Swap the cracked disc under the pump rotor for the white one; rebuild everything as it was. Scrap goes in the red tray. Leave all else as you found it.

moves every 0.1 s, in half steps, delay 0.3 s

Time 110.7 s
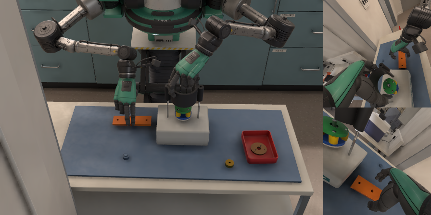C541 R475730504500600497495497400066t515506624i523587625m507587625r490540566l478540559e398685564 L523690495499600500583500556082t516502625i524405626m506405626r490457556l478459551e607673553

L499500499499496499500
L496504499499496499500
L497506500
L500506500
L500508500
L500508500
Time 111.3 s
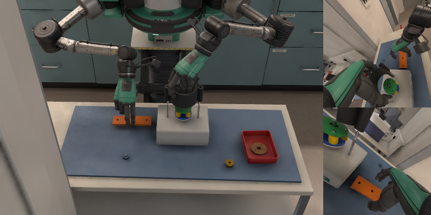C541 R475730504500600497495497400066t515506624i523587625m507587625r490540566l478540559e398685564 L522691494500600500582500558082t516502625i524405626m506405626r490457556l478459551e607673553

L500508503
R500500500 L500510503
L500512500
L499506499
hold
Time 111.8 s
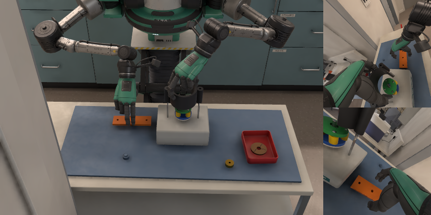C541 R475730504500600497495497400066t515506624i523587625m507587625r490540566l478540559e398685564 L522692494500600499582500558082t516502625i524405626m506405626r490457556l478459551e607674553

hold
hold
hold
L500498500
R500506500t500505500i500495500m499495500 L500506500
